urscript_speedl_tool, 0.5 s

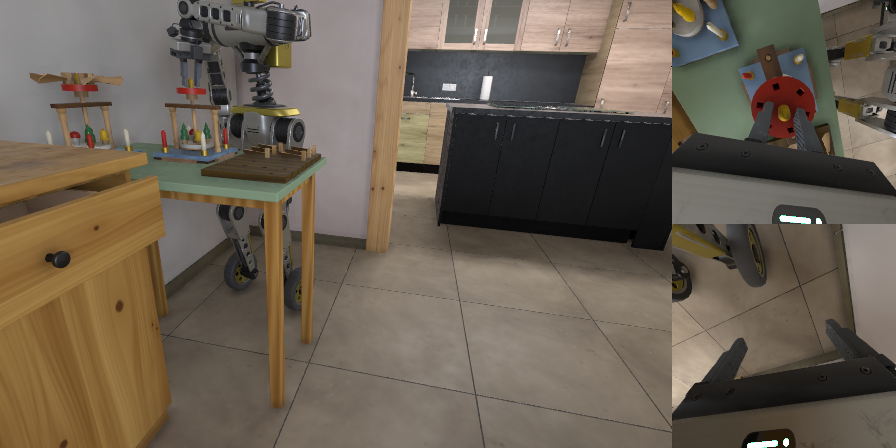R -505 562 1857, 7 100 4, -91 5 41, 110. L -467 12 1263, -16 98 14, 68 1 74, 30. Base. Camera 1032, 1 36 93, 100 -4 0

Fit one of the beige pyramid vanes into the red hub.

speedl(in_tool([0.000, 0.000, 0.000, 0.00, 0.00, 0.00]), a=5) # right
rq_move(0) # right
speedl(in_tool([0.015, 0.000, -0.070, 0.00, 0.00, 0.00]), a=5) # left
rq_move(185) # left
set_base([0.000, 0.000, 0.000])
